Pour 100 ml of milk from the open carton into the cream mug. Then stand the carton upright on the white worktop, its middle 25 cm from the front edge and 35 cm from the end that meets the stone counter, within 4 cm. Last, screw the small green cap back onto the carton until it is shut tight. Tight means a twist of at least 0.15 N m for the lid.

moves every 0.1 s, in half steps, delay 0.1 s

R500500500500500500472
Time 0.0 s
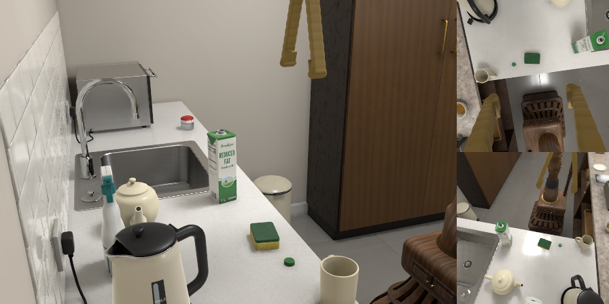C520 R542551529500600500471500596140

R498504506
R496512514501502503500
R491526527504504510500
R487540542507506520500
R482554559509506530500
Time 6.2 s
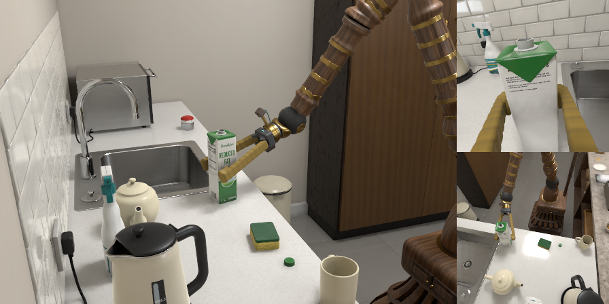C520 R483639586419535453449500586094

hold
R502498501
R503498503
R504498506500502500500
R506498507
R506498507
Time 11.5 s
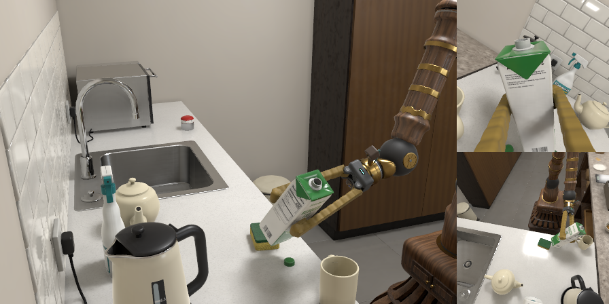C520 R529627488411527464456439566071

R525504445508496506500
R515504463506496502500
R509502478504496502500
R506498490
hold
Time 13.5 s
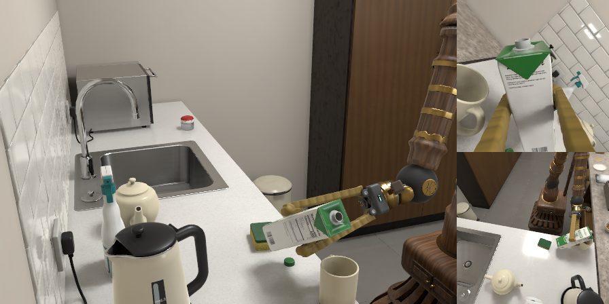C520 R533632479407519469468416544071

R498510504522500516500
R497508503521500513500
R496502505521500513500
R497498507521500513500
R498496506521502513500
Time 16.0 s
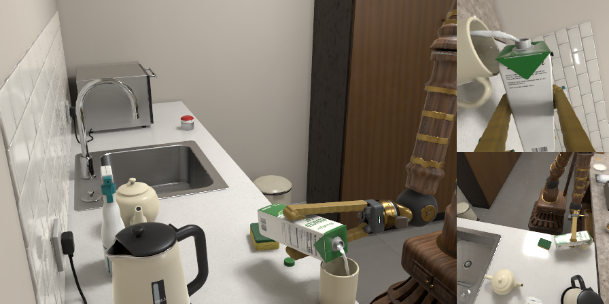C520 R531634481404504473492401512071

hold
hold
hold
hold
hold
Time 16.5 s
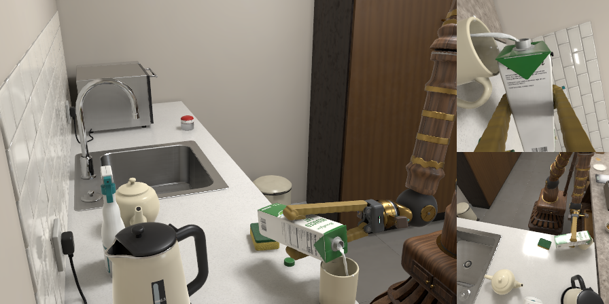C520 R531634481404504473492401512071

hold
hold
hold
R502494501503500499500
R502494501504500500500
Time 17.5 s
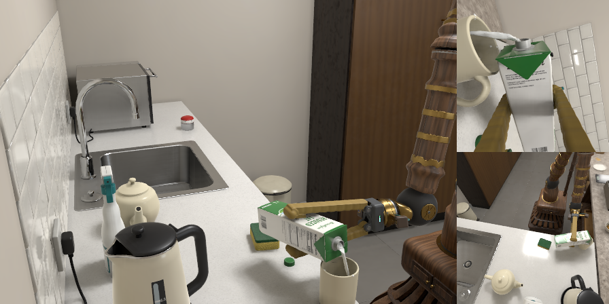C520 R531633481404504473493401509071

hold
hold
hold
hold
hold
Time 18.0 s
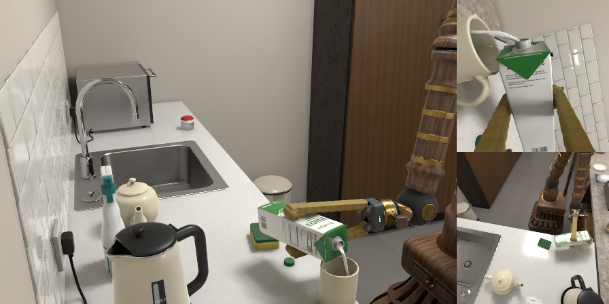C520 R531633481404504473493401510071

hold
hold
hold
hold
hold
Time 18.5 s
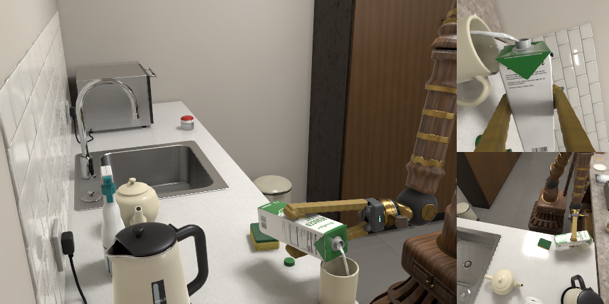C520 R531633481404504473493401510071

hold
hold
hold
hold
hold
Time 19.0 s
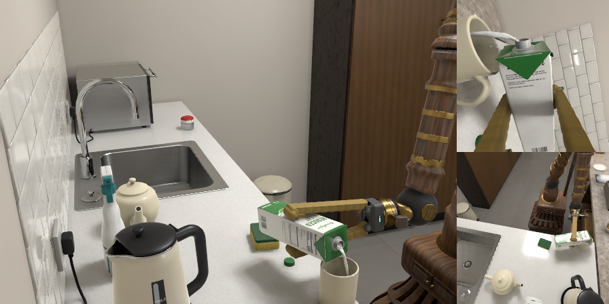C520 R531633481404504473493401509071

hold
hold
hold
R501500498497500497500
R501502498492500494500
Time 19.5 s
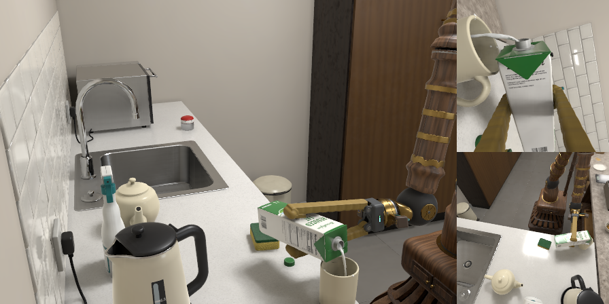C520 R531633481404504473493401510071

R501502498485500489500
R501500498480500485500
R504500495475500481500
R507500494474500480500
R507490494474498480500
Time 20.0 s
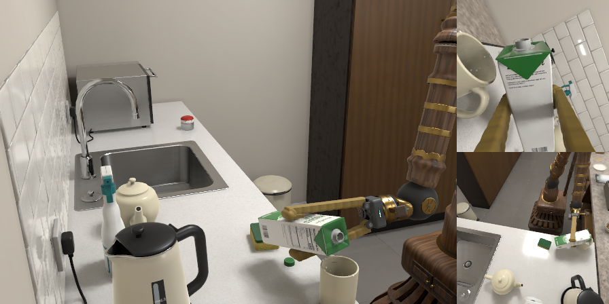C520 R532634480405511472481406528071

R505482493473498478500
R506478492473500478500
R505474493474500480500
R496476498474502480500
R484478506473504482500
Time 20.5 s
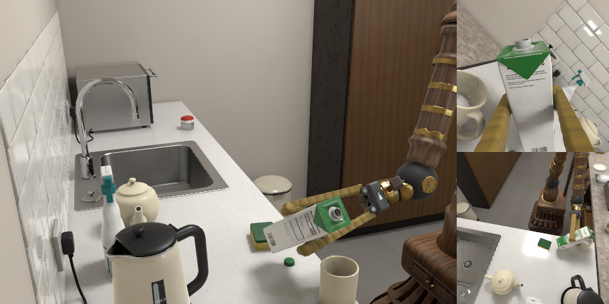C520 R533630478408521467464423552071

R470480514472506484500
R458484522472508484500
R452486526472510484500
R450486527472510484500
R445486529470510483500
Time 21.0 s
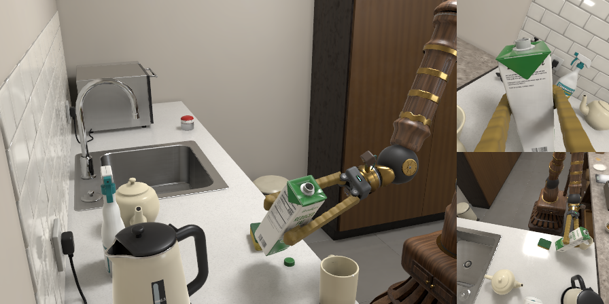C520 R522626483410527467457448574071

R441488532470510483500
R433490535472510484500
R428494537472510484500
R423498539472512484500
R419502542474512485500
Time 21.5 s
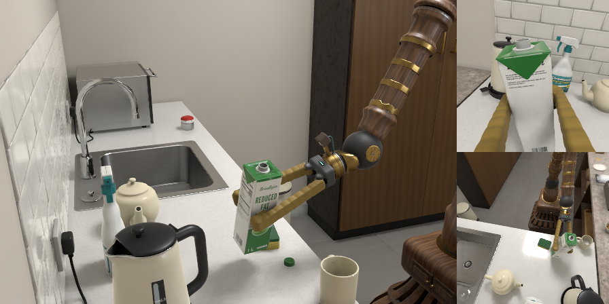C520 R504625492412532466458479588071

R416510545475510487500
R417520543479508489500
R428534537488506493500
R445540529494504498500
R466536518498502499500
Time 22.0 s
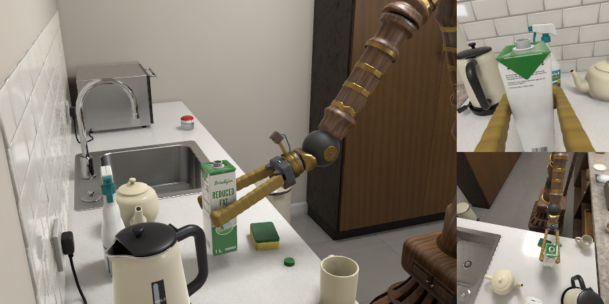C520 R483631502413535466463500593071

R488530508
R498520504
R502518501
hold
hold
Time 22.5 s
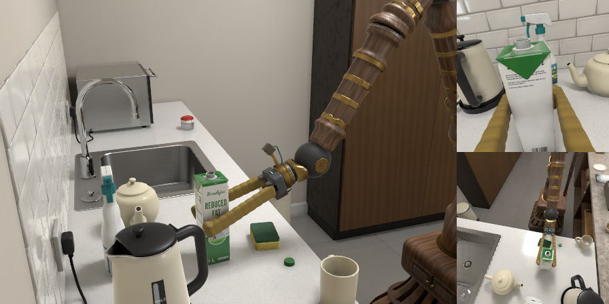C520 R479638504413534466464501593071

hold
R500502500500500500517
hold
hold
hold
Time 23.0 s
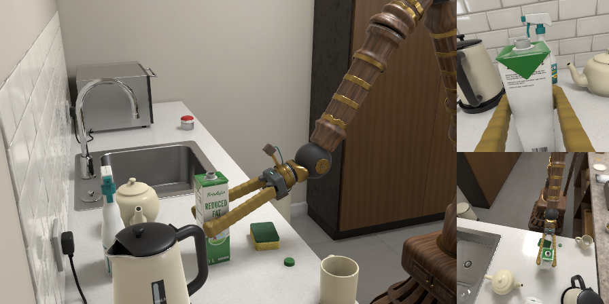C520 R480638504412534466464500593071

hold
hold
hold
hold
R500498500
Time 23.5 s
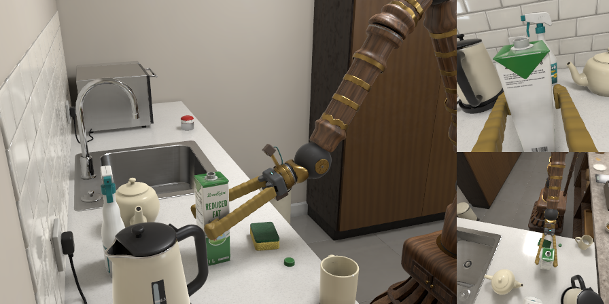C520 R480639504413534466464500593088

hold
hold
hold
R509496504
R520492509
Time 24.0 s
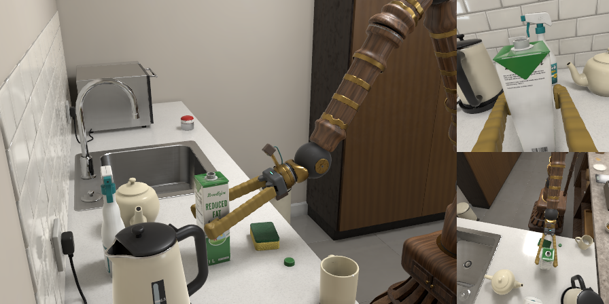C520 R480638504413534466464500593088

R539486514
R556480521503500497500
R575474529516494492500
R585472531531488487500
R582476526545480482500
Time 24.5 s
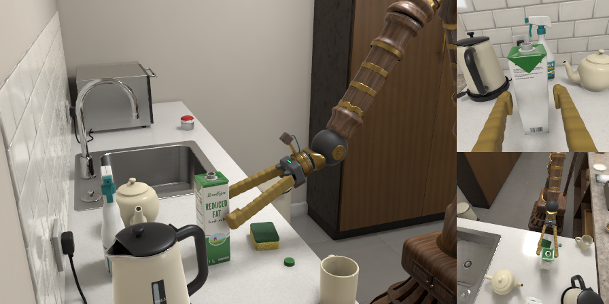C520 R494633510415540466461494592088

R570482519551476478500
R546490510538480481500
R523496501522488488500
R514500497514492493500
R512498496511492494500
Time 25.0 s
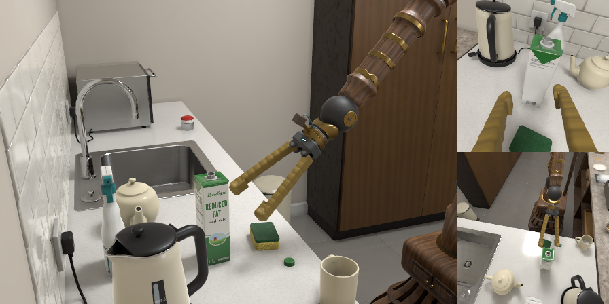C520 R508630513426561470445472579088

R512498496509492493500
R514500497509492493500
R513500499511492494500
R511498500513494495500
R512498498510494496500
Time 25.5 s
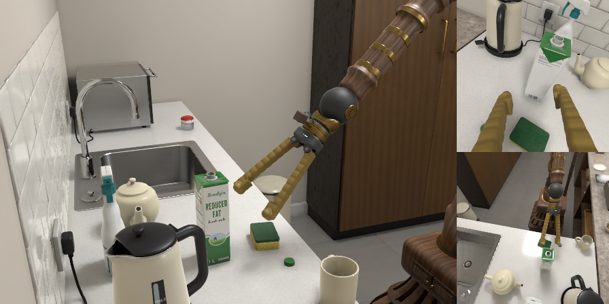C520 R511630513432567472438467571088

R522502490517484490500
R538506481531470478500
R551508472541458470500
R551508465542452468500
R544512467540452467500
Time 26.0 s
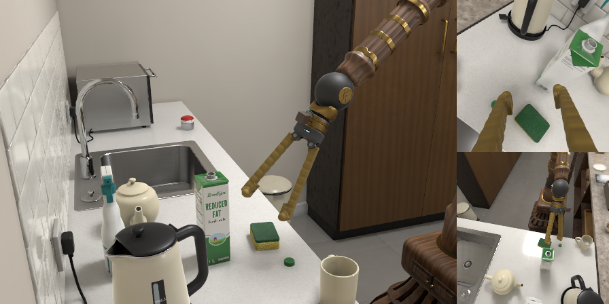C520 R520631509450584477418464545088

R542518468536452465500
R542526468533454464500
R540534467529454462500
R533542473525460465500
R524548480519472469500
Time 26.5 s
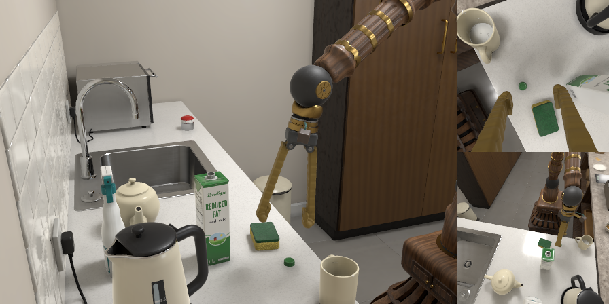C520 R531638500486599492401486496088

R514544488511484479500
R506534496505492489500
R503520499502498494500
hold
R500502500
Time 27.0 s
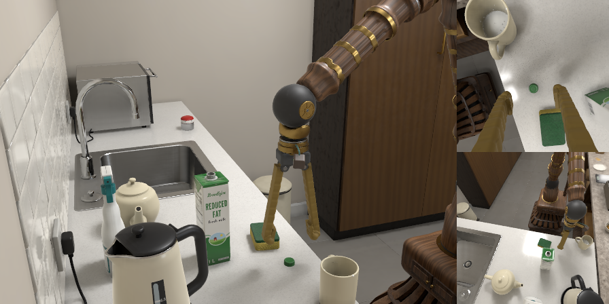C520 R534647498500600500401500484088

hold
hold
R500504500500500500460
R500508500500500500460
R500516500500500500460
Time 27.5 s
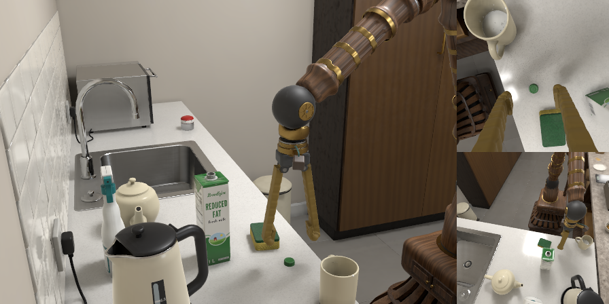C520 R534648498501600500401500485088

R498524499
R498534499500500500460
R498540499499500502466
R499540502
R499538502
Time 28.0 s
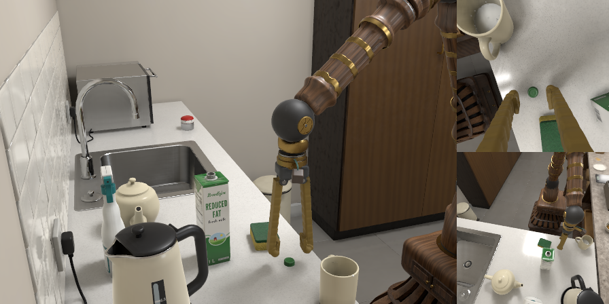C520 R534656498500600499401500485054

R500530500
R500522500
R500514500
R500510500
hold
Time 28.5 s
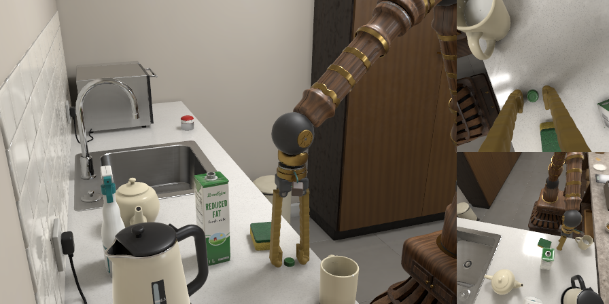C520 R534663498500600499401500485042

hold
R500502500500500500472
hold
hold
hold
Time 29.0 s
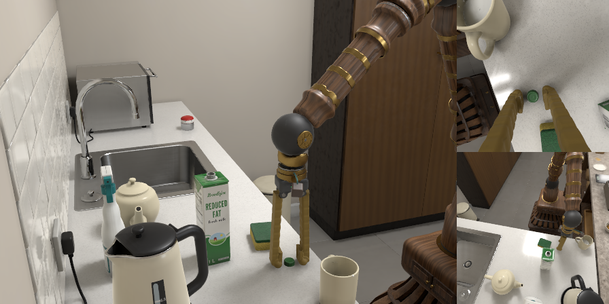C520 R534663498500600500401500485041

hold
hold
hold
hold
hold
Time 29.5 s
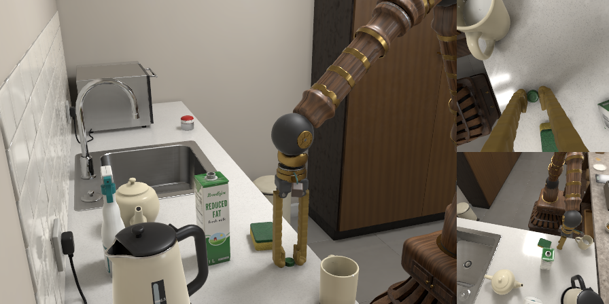C520 R534663498500600500401500485025

hold
hold
hold
R500492500499500502500
R498480499498500504500
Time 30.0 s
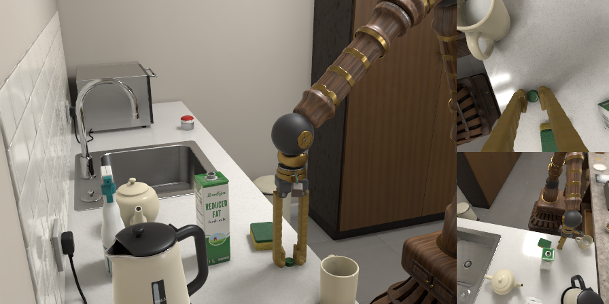C520 R534663498500600500401500485025

R496456500498494506500
R490436502498488506500
R486414503498474506500
R483398504500460504500
R481386505503448503500
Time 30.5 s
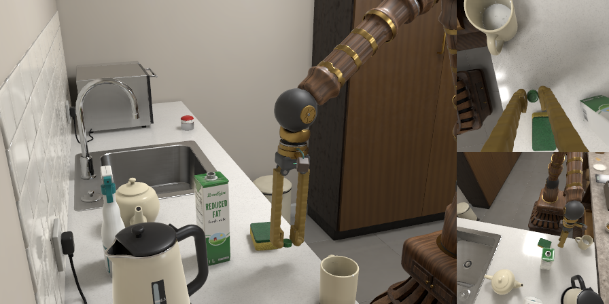C520 R531646498495600497405495470025

R479384504503440503500
R477386503504434502500
R470388505504432500500
R458394508504432500500
R446402510504432500500
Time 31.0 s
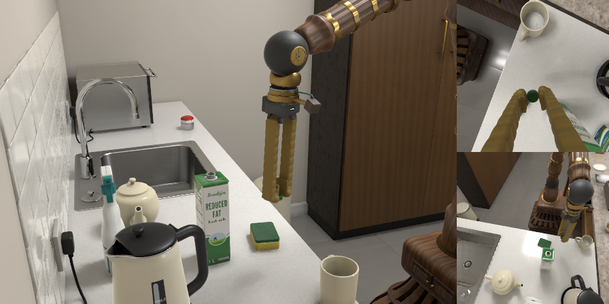C520 R524615499495600497438495422025

R427416515505432498500
R408432518505436498500
R396458519505444498500
R396476521503454497500
R408492518503466499500
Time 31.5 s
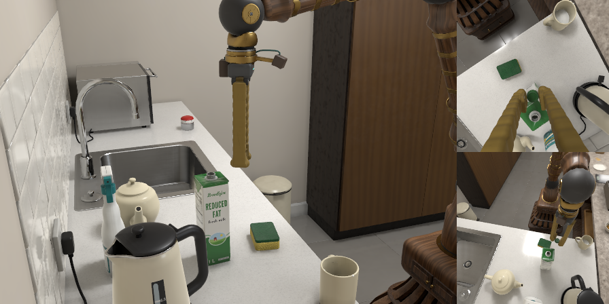C520 R502597504499600499491499400025

R425500514502476501500
R449504509502486501500
R469504507500494500500
hold
hold
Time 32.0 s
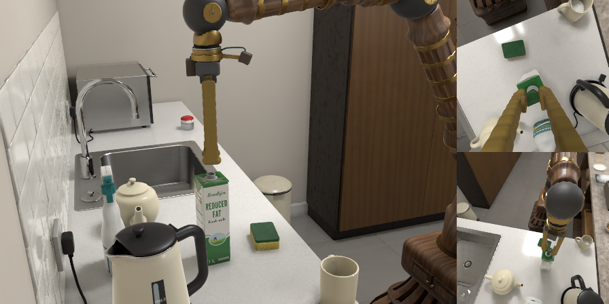C520 R487596507500600500507500400025

R500500500501500503500
hold
hold
R500502500
R500504500
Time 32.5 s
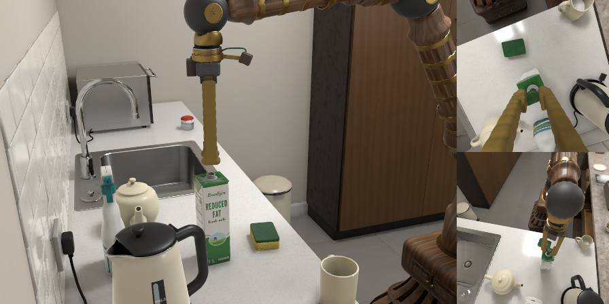C520 R487597507499600500507500400025

R500510500501500498500
R498516499
R498524499
R500524500
R500522500
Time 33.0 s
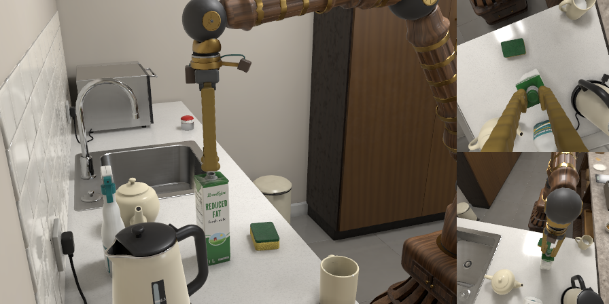C520 R486601506500600501507500400025

R500518500
R500514500
R500510500
R500506500
R500504500
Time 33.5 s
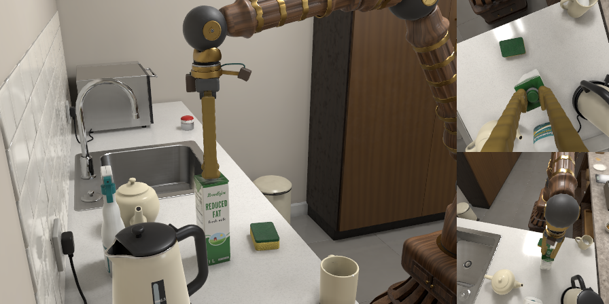C520 R486605506500600500507500400025

R500502500
hold
hold
hold
hold
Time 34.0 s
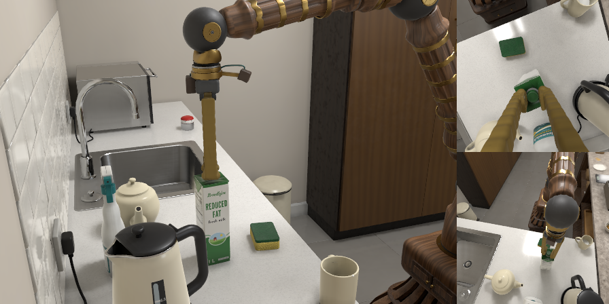C520 R486606506500600500507500400025

hold
hold
hold
R500500500500510500500
R500506500500528500500
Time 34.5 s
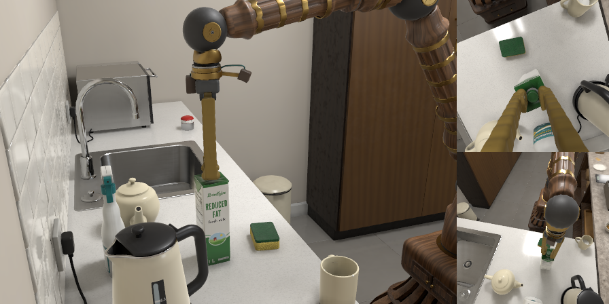C520 R486606506500600500506500400025

R502512501500544500500
R502516501500556500500
R500518500500560500500
R500518500501562498500
R501518498500562500500
